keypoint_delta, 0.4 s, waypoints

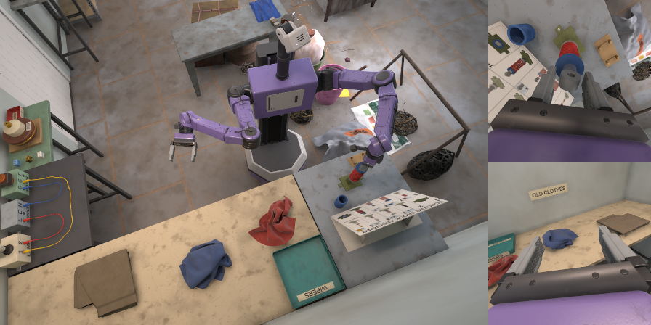R -385 1169 551, -7 10 -99, -100 -4 7, 94. L 479 1247 527, 0 100 0, 45 0 89, 46. Base. Camera 1488, -7 91 41, 100 8 0

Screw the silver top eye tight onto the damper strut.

R500500500 L500499500439501499561501500 B500500500
